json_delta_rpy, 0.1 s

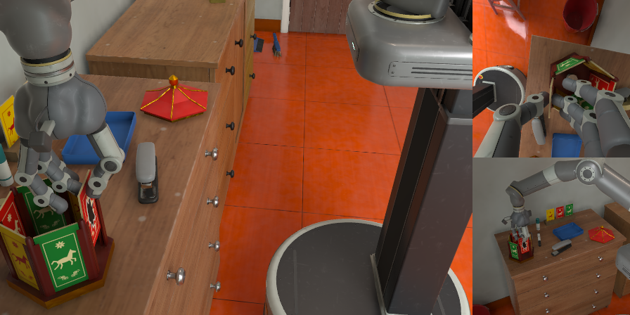R 583 446 172, -4 0 -100, 100 9 -4, 0, tips 0 -13 176, 30 28 178, 0 9 174, -30 28 178. Base. Camera 322 956 610, 6 -81 -59, -100 -8 1

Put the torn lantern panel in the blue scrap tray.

{"arm": {"position": {"x": -0.3, "y": -0.3, "z": 21.6}}}
